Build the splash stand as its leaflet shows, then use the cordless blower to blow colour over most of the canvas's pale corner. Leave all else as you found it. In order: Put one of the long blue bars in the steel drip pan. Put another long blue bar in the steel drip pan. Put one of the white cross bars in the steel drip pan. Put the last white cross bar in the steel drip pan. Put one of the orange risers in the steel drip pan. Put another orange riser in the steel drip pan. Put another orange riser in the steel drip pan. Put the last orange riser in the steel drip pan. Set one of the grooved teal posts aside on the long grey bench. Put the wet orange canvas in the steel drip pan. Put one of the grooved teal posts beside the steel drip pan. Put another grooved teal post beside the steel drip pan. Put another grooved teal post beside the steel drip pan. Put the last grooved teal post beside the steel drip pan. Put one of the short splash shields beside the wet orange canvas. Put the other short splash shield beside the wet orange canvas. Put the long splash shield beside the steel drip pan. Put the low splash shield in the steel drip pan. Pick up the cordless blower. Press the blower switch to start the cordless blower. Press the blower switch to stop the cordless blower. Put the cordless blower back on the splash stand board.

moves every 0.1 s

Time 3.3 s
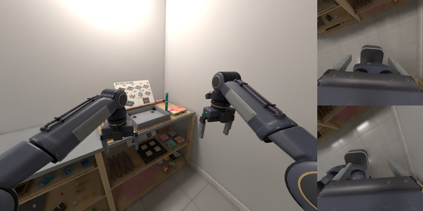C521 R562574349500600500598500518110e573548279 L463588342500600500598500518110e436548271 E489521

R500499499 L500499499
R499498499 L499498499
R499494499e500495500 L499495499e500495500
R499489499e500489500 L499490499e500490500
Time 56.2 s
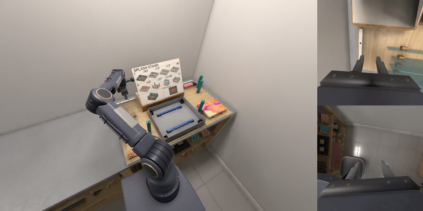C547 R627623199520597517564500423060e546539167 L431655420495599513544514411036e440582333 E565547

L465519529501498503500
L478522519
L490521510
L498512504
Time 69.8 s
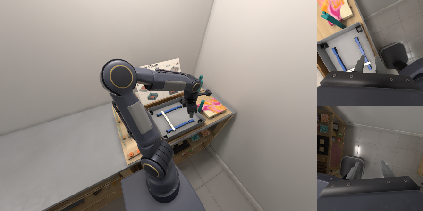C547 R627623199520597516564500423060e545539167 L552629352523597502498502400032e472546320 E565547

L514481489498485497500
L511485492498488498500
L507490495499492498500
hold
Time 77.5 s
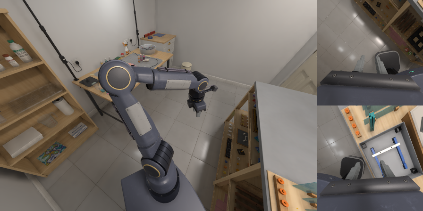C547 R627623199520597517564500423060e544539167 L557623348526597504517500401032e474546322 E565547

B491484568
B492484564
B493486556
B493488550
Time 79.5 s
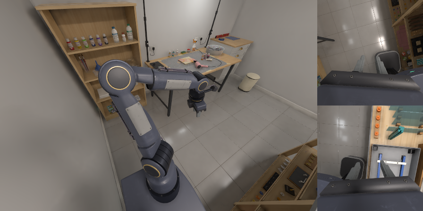C547 R627623199520597517564500423060e546539168 L558623349526596505516500401032e472546321 E565547

hold
hold
hold
hold
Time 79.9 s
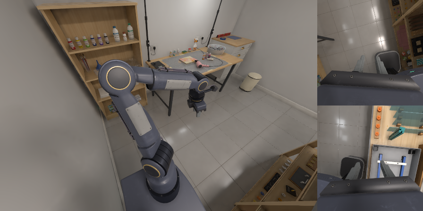C547 R627623199520597516564500423060e545539167 L557623348526597504517500401032e471546319 E565547

hold
hold
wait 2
E495500
E482500
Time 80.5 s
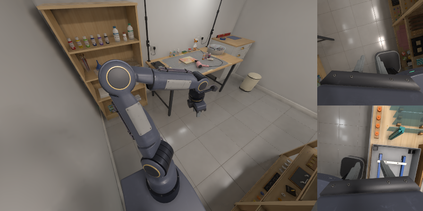C547 R627623199520597517564500423060e545539167 L557623349526597504517500401032e471546319 E565547

E461500
E436500
E410500
E386500
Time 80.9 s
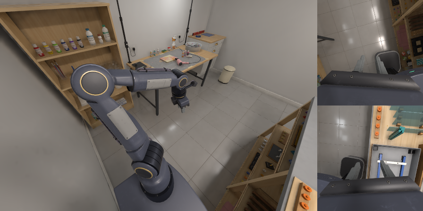C547 R631623227516597520579500439060e559539178 L530623358524597510538500407032e453546311 E552547

E364500
E345500
E331500
E321500
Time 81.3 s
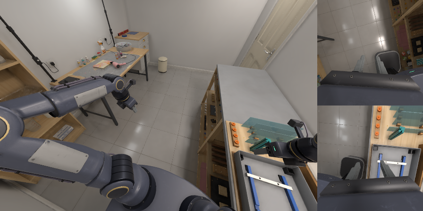C547 R610623302501597526600500496060e579539221 L453623352514597522584500446032e417546269 E517547

E316500
E314500
E319500
E327500
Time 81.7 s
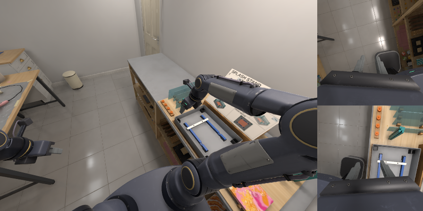C547 R542623355485597521580500560060e569539272 L389623295497597526599500511032e413546207 E478547

E339500
E355500
E375500
E398500
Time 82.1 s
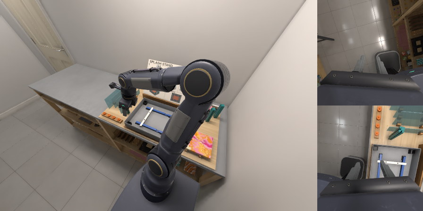C547 R449623350475597505519500598060e525539307 L376623203481597517566500575032e453546154 E436547

E423500
E451500
hold
hold
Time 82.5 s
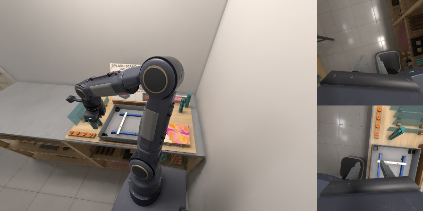C547 R419623332474597498493500600060e504539311 L389623170477597512544500590032e475546144 E421547

hold
hold
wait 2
R502499501500500500468
R509495508
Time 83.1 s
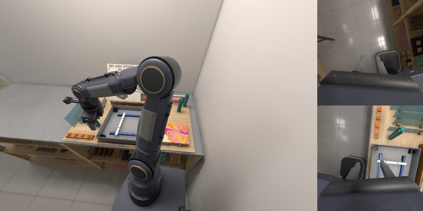C547 R418623331475597498491500600060e503539311 L389623169477597511543500590032e476546144 E420547

R517491517501501499500
R525486526501501498500
R530483532502502498500
R534481536502502498500
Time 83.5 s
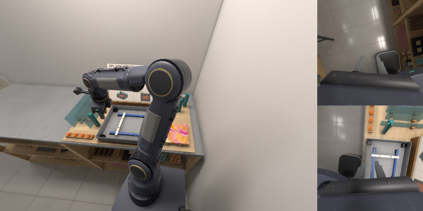C547 R429617343476597500494498600028e509539308 L389623169477597511543500590032e476546144 E420547

R536481538502502497500
R537481539502501497500
R535483537502501497500
R536483538502502497500
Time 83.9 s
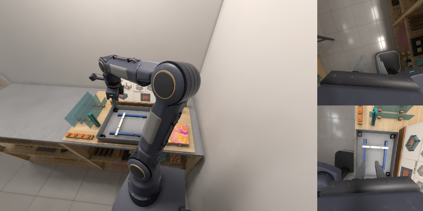C547 R444609359480598503495496600028e512539305 L389623169477597511543500590032e476546144 E420547

R536485538502502497500
R536486538502502498500
R537487539502502497500
R537488538502502497500
